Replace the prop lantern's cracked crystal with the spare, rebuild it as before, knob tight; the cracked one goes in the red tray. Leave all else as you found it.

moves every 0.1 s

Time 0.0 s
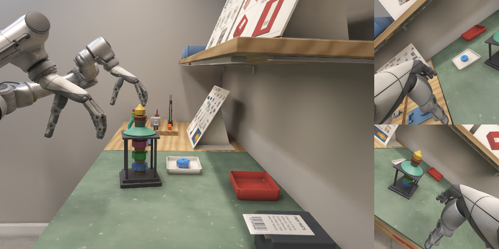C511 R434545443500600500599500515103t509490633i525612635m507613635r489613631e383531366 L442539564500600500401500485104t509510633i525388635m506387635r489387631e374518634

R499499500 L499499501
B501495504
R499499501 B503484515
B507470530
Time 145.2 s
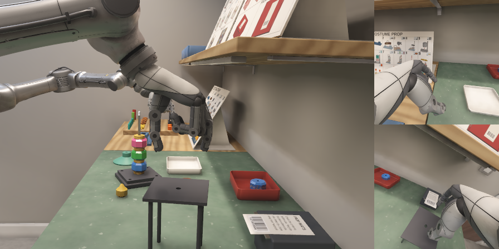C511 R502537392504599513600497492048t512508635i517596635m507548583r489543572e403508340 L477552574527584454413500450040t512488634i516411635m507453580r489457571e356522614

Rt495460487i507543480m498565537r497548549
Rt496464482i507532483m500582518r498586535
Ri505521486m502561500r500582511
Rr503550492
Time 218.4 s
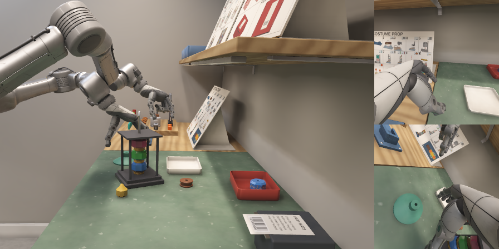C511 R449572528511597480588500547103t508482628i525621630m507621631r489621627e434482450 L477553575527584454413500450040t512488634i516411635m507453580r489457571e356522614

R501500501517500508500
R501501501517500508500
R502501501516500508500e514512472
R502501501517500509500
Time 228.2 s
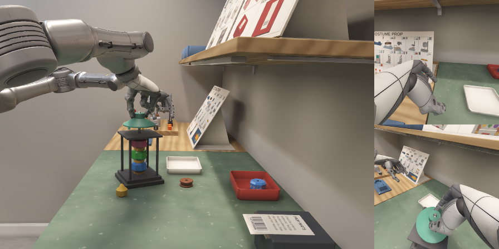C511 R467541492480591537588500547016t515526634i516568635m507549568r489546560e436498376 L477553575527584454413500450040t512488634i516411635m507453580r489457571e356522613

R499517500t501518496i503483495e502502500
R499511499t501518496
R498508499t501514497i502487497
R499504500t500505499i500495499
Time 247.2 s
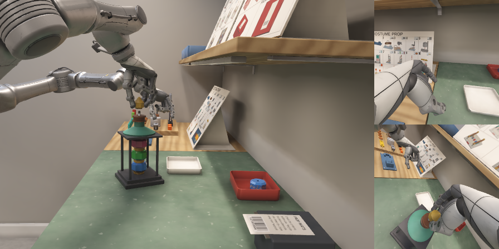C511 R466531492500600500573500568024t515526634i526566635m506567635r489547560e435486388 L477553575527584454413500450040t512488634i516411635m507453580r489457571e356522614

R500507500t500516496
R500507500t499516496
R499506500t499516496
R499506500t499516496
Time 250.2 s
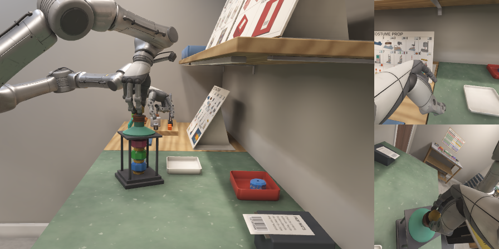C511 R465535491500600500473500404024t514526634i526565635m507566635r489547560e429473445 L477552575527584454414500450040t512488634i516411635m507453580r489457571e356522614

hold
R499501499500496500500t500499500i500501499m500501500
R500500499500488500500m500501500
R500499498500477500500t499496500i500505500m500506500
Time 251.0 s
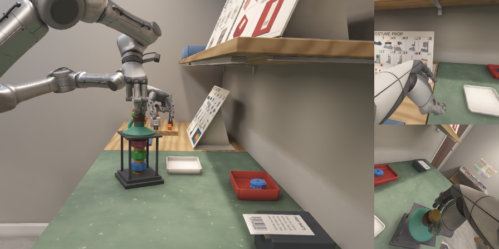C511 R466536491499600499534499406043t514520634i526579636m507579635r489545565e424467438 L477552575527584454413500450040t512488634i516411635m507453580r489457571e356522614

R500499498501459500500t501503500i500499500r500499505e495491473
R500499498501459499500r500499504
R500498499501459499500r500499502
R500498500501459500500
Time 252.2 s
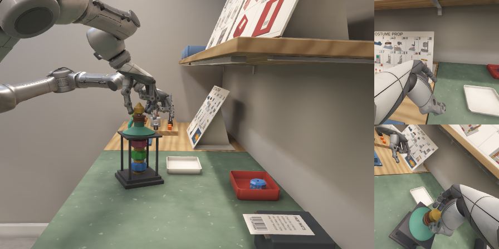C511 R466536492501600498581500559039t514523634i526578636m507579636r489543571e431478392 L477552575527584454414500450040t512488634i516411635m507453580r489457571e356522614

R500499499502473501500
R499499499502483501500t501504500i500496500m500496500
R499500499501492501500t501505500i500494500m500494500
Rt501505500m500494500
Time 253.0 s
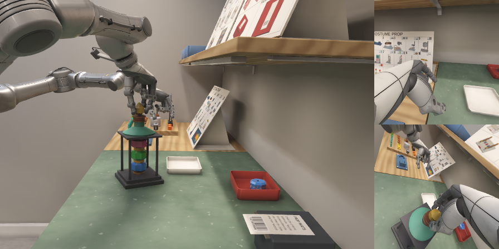C511 R466536492501600500560500580027t514526634i526569636m507569636r489543571e434484387 L477553575527584454413500450040t512488634i516411635m507453580r489457571e356522614

R498500499500506500500t502515497i499495498m499495497r500500498
R498500499500516500500t502524494i498492497m499492496r500500497
R498499499500529500500t503525493i498490497m499490496r500500497
R498499500500542500500t502524493i498488497m500489496r500500497e487469531
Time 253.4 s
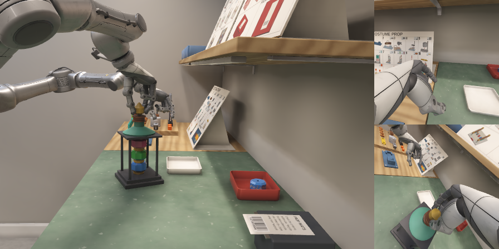C511 R466536492500600500577500564024t515529634i526570635m506569635r489543569e431480390 L477552574527584454413500450040t512488634i516411635m507453580r489457571e356522614

R498499500500549500500t502523493i498487496r500500497
R498499500499552500500t502523493r500500497e487468552
R498500500499552500500t502523493r500500497
R498499500499552499500t502523493r500501497
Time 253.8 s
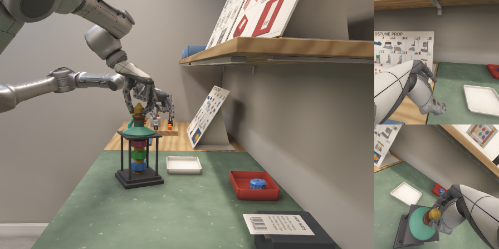C511 R466536492499600500600501504024t515529634i526569636m507569635r490543565e425467408 L477552575527584454413500450040t512488634i516411635m507453580r489457571e356522613

R498499500499553499500t502523493r500501497e494488560
R498500500499553500500t502523493r500501497
R498500500499552500500t501523493r500501498
R498500500499552501500t501523493e505510549
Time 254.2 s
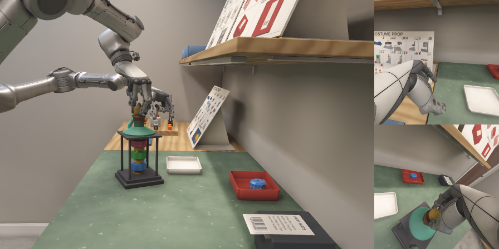C511 R465536492500600500567500426024t515529634i526569636m507569635r489545561e423464430 L477553575527584454414500450040t512488634i516411635m507453580r489457571e356522613

R498500500499552501500t501523493r499502499
R498500500499552500500t501523493
R498500500500545500500t501523493
R499500500500535501500t501523493e511516517
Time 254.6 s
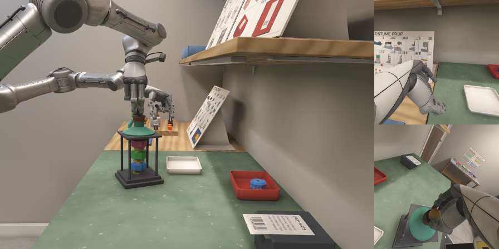C511 R465536492500600500500500400023t515529634i526569636m507569635r489547560e426470443 L477553575527584454414500450040t512488634i516411635m507453580r489457571e356522614

R499500500500522501500t500512497i499494498m500494498
R499499500500510500500t500501500i500500501m500500501
Rt500499500i500501500m500501500
R499500499t500499500
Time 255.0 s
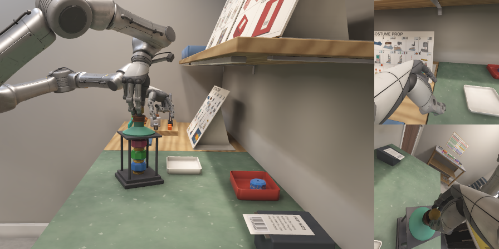C511 R465536492499600499480499402027t515528634i526571636m507571637r488547560e427472446 L477553575527584454413500450040t512488634i516411635m507453580r489457571e356522614

R499500499500494500500t500499500i500500499m500500499
R499500499500484500500t500499500i500501500m500501500
R499499499501471500500t499495500i500505500m500505500
R499499498501458500500i499508499m500509499r500498505e490486484
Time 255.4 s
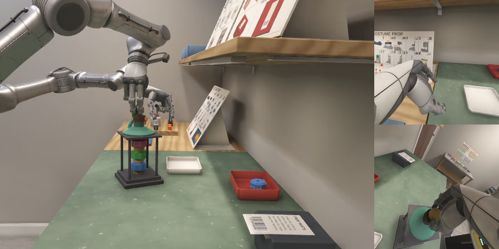C511 R465536492499600499496499400029t515527634i526573636m507572636r488547560e426470443 L477553575527584454413500450040t512488634i516411635m507453580r489457571e356522614

R499499498500449500500m500506499r500499506
R499498498500447499500t500499500i500502500r501499506
R500498498500447499500r501499506e495490461
R500499498500447500500
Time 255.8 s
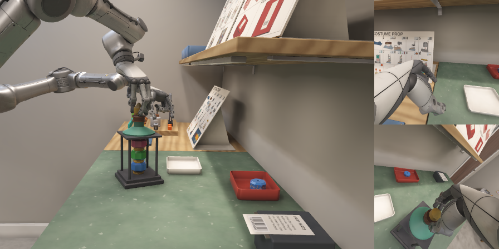C511 R465536492500600499572499431040t514523634i526579635m507579635r489545567e423464429 L477552575527584454413500450040t512488634i516411635m507453580r489457571e356522614

R499499499501447500500r500499504
R500499499501446500500e506510446
R500499498501446500500
R499499498501447500500
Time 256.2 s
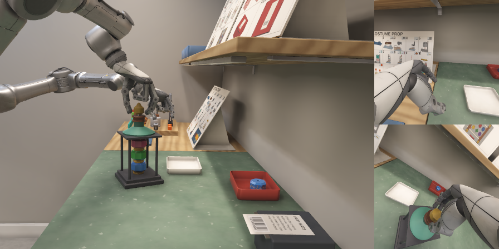C511 R465536492500600498600500504039t514523634i526578636m507579635r489544571e425467407 L477553575527584454413500450040t512488634i516411635m507453580r489457571e356522613

R499499499501447500500e515532449
R500500499502447500500
R500499499502454500500
R501499498502464501500e514530479
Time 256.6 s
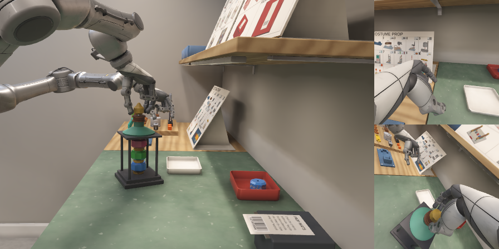C511 R465536492502600499570500571039t514523634i526578636m507579635r489544571e432481389 L477553575527584454414500450040t512488634i516411635m507453580r489457571e356522614

R500499499501477501500t501504500i500496500m500497500
R499499500501489501500t501506500i500494500m500496500
Rm500496500
Rt501505500i500494500m500496500
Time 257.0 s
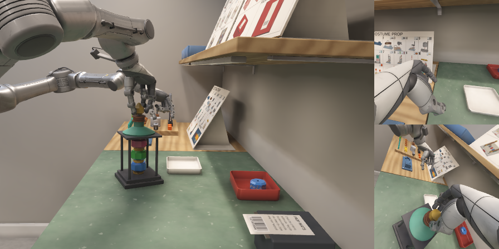C511 R465536492501600499553500585032t515527634i526574636m507576635r489544571e434486386 L477553575527584454413500450040t512488634i516411635m507453580r489457571e356522614

Rt500499500i500494500m500496500
Rt500499500i500494500m500496501
Ri500499499m500496500
R499500499500505500500m500495500
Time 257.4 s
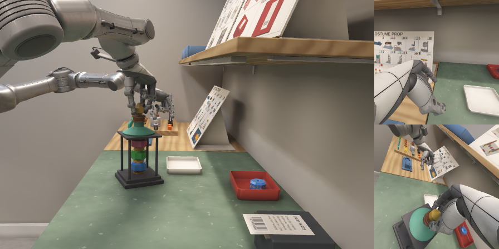C511 R466536493501600500553500585027t514526635i526569636m507570636r489544571e434486386 L477553575527584454413500450040t512488634i516411635m507453580r489457571e356522613

R499500499500515500500m500494500
R498499499500528500500t501506499i499497500m500498499
R498499500500540500500t501515497i499493499m499495497r500500498e486468527
R498500500499547500500t502523494i498489497m499490495r500500497
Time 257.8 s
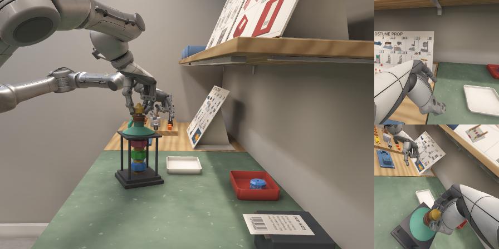C511 R466536492500600500581500558026t515527634i526569635m507570636r489544571e430478391 L477553574527584454413500450040t512488634i516411635m507453580r489457571e356522614

R498499500499550499500t502524493i498488496m499488495r500500497
R499499500499550499500t502523493i498487496m500487495r500500497e489471553
R499499500499550499500t502523493r500500497
R499499500499551500500t502523493r500500497
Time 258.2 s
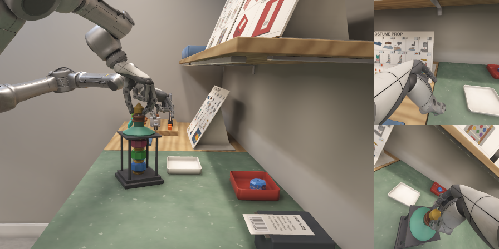C511 R466536492500600500599500489024t515529634i526568635m507569635r489544567e424466411 L477552575527584454413500450040t512488634i516411635m507453580r489457571e356522613

R499499500499550500500t502523493m499488495r500500497e495492557
R499499500498550500500t502523493r500501497
R499499500498550500500t502524492r500501497
R499499500499550500500t502523493r500501497
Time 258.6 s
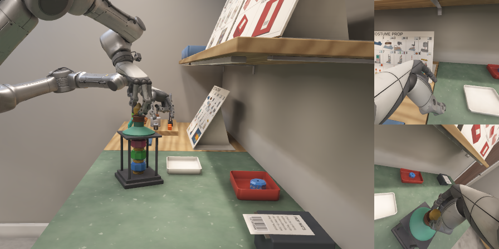C511 R466536492499600500565500424024t515529634i526568635m507569635r489545563e423464432 L477553575527584454414500450040t512488634i516411635m507453580r489457571e356522613

R499499499500550500500t502523493e508514539
R499500499500550500500t501523493r500501498
R499500499500550500500t501523493
R500499499500544501500t501523493r500501499
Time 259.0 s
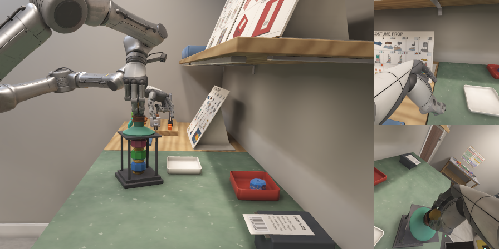C511 R465536492500600500497500400023t515529634i526568635m507569635r489546560e426471444 L477553575527584454414500450040t512488634i516411635m507453580r489457571e356522614

R500499499500533501500t501523493e509514515
R500499499500521500500t500512497i499494498m500494498
R499499499500510500500t500501500i500501500m500499500e501504507
Rt500499500m500501500
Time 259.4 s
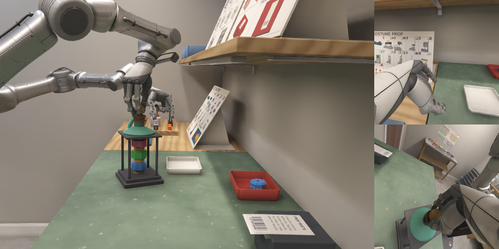C511 R466536492500600500463499407025t515528634i526569635m507569636r489546560e428473447 L477552575527584454414500450040t512488634i516411635m507453580r489457571e356522614

Ri500501500
R499500498500495500500t500500499m500501500
R499499498500485500500t500499500i500501500
R499499499500471500500t499496500i500505500m500505500r500499501
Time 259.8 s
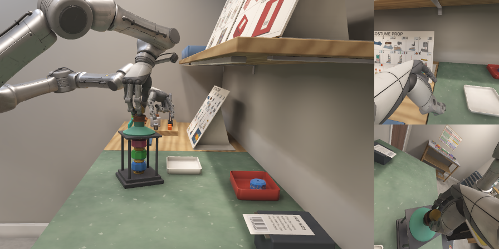C511 R466536492499600499473499404028t515526634i526570635m507571636r489546560e427472447 L477553575527584454413500450040t512488634i516411635m507453580r489457571e356522614

R499499499501458500500t499494500i500508500m500508500r500498505e487485492
R499499499500450500500t499496500i499507500r500497507
R498498499500447499500t500500499m500503500r500498508
R499498499500447499500t500502500r500499506e492485467
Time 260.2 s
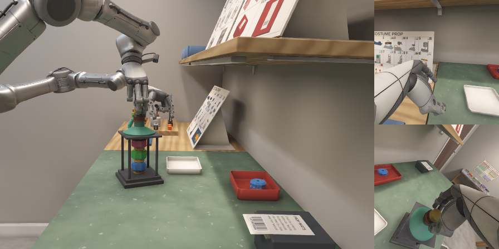C511 R466536493499600499541500409040t514521634i526578636m507578636r489543567e422465439 L477552575527584454413500450040t512488634i516411635m507453580r489457571e356522614

R499499499500447500500r500500504
R499499499501447500500e498495456
R499499499501448500500
R499498499501448499500
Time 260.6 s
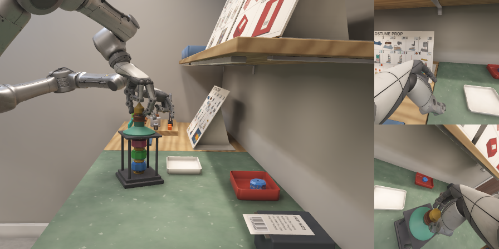C511 R466536493499600498593500464039t514523634i525578636m507578636r489543571e421462421 L477553575527584454413500450040t512488634i516411635m507453580r489457571e356522613

R499498499501447500500
R499499498501447500500e513523444
R499500498501447500500
R498499498502448500500
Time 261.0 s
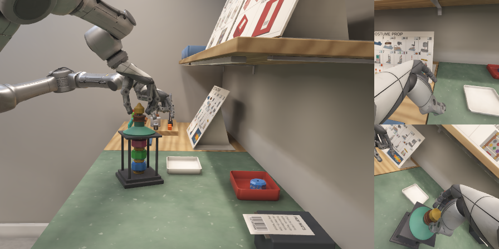C511 R465536493501600498591500541039t514523634i525578636m507578636r489543571e427471398 L477552575527584454413500450040t512488634i516411635m507453580r489457571e356522614

R499499498502448501500
R501499498502457501500e518536475
R501499499502475500500
R499499500502488500500
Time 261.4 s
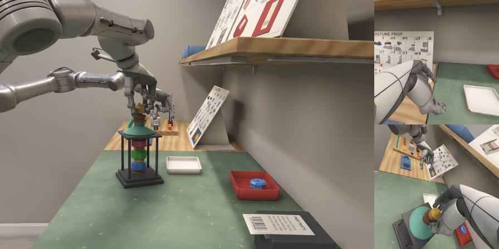C511 R466536492502600499553500585039t514523634i525578636m507578636r489543571e433484386 L477553574527584454413500450040t512488634i516411635m507453580r489457571e356522614

R498499500501492501500e511517498
R497500502500491501500e520530500
R498501502500491501500e530549502
R501500498500494500500t501503500i500496500m500496500e530555503
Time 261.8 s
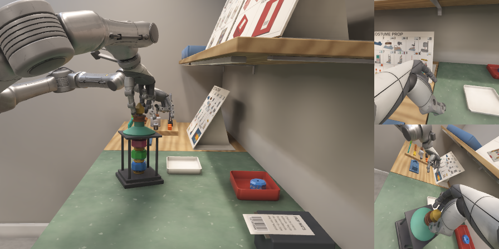C511 R465536493501600500541500591039t514523634i525578636m507578636r489543571e441497386 L477552575527584454414501450040t512488634i516411635m507453580r489457571e356522614

R502499496500497500500t501505500i500495500m500494500e521542503
R499499498t501505500i500495500m500494500e512523504
R497499500500499500500t501505500i500494500m500494500
R498499501t501504500i500494500m500494500
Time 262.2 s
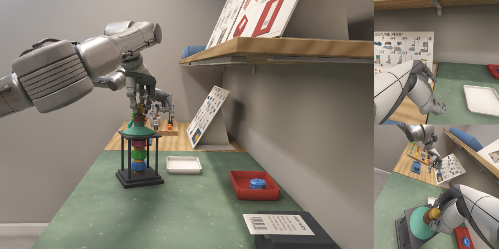C511 R466536492501600500538500593028t515528634i526573636m507572636r489543571e446508386 L477552574527584454413501450040t512488634i516411635m507453580r489457571e356522614

Rt501504500i500499500m500499499
Rt500504499i500497499m500497498
R498499499500505500500t501513497i499494498m500494497r500501498
R498499499500515500500t502521494i499489497m500489496r500500497
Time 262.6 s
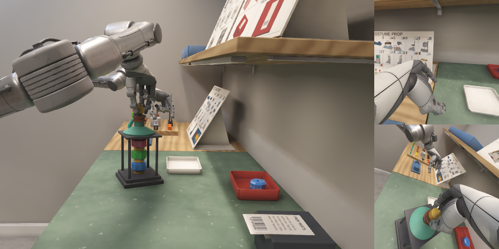C511 R466536492501600500539500592026t515529634i526572636m507571636r489543571e446508387 L477553575527584454413500450040t512488634i516411635m507453580r489457571e356522614

R498499499500528500500t502522492i498488496m499488495r500500497
R497499499500541500500t502522492i498487496m499487495r500500497
R496499500500549500500t502521493r500500497
R497499500500553500500t502521494i498486496m500488496r500500497
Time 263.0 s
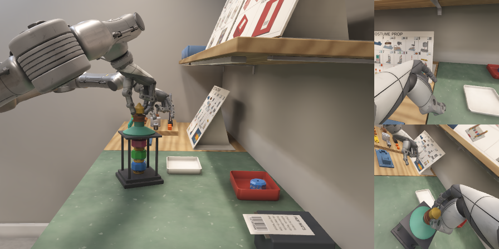C511 R465536492500600500582500557023t515531634i526571635m506570635r489544566e444498391 L477552575527584454413500450040t512488634i516411635m507453580r489457571e356522614

R497499500499553499500t502521493r500501497e498470544
R497499500498553499500t502521493r500501497
R497499500499553500500t502522493r500501497e495473553
R497499501499553500500t502522493r500501497e485465554
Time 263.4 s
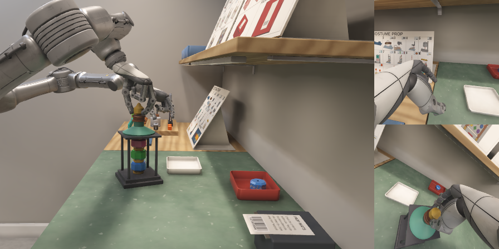C511 R465536492499600500598501482023t515531634i526571635m507570635r489545563e442487409 L477553575527584454413500450040t512488634i516411635m507453580r489457571e356522614

R497499500498553500500t502522493e476460557
R497499500498553500500t501522493r500501499e472463557
R498499500499553500500t501521493r500501499e472471556
R499499500499553499500t501521493e484489550
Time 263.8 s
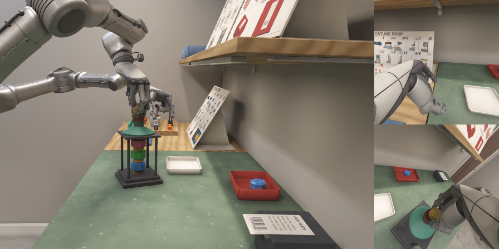C511 R464536492499600500557500418023t515531634i526571635m507569635r489546560e430471431 L477553575527584454413500450040t512488634i516411635m507453580r489457571e356522614

R500499500499553499500t501522493
R500499500500552500500t501522493e508516530
R500499499500547500500t501522493e502510526
R500499499500536500500t501522493e496503522
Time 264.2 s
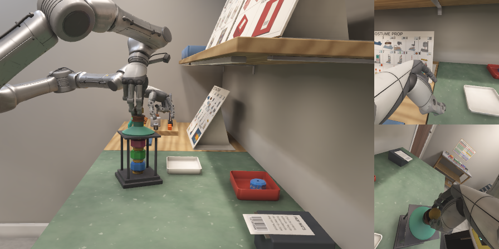C511 R465536493499600499484499401023t515531634i526571635m507569635r489546560e429474445 L477553575527584454413500450040t512488634i516411635m507453580r489457571e356522613

R500499499500523500500t501512497i499493498m500494498e496501515
R500499498501511500500t500501500i500499500m500499500
Rt500499500i500501500m500501500
R500499498500501500500
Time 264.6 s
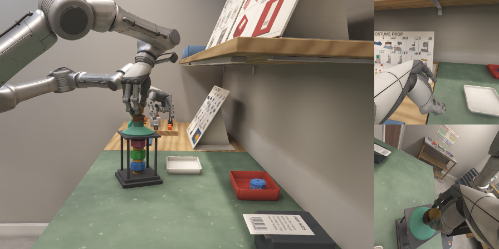C511 R465536493499600500463500407026t515529634i527572636m507571636r489546560e428473447 L477552575527584454413500450040t512488634i516411635m507453580r489457571e356522614

R499499499500496500500t500500499i500501500m500501500
R499500499500485500500t500500499i500501500
R499499498500472500500t499496500i500504500m500504500e491491498
R499499498500459500500t499494500i499507499m500508499r500498505
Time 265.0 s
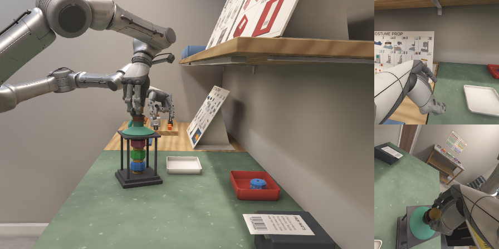C511 R465536493499600499484499401029t515528633i527574636m506573636r489546560e426471447 L477553575527584454413500450040t512488634i516411635m507453580r489457571e356522614

R498498498500451500500i499505500r500497507
R498498498500448500500i499502500m500504500r500498509e488483475
R499499498501447499500i500499500m501500500
R499499498501447499500t500500501m500499500r500500504
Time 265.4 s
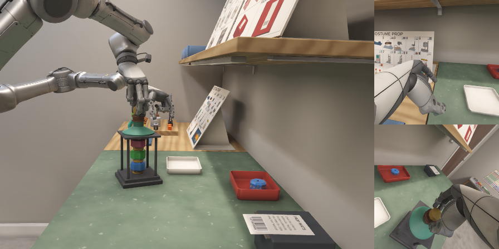C511 R465536493499600499556500417039t514523633i526579635m507579635r489544569e421464436 L477553575527584454413500450040t512488634i516411635m507453580r489457571e356522614

R499498498501447500500m500499500e498494455
R500499498500447500500
R500499498501447499500r500500501
R500499498501448500500e510516444
